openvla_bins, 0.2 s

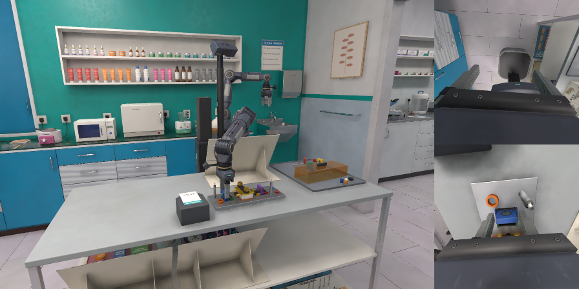R 36 229 1132, 2 97 23, -34 -21 92, 50. L 419 -342 2056, 1 97 23, 26 22 -94, 110. Base. Camera 537, -1 -97 -23

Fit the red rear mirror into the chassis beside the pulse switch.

129 116 125 128 126 128 116 128 128 128 128 128 128 255 128 128 128
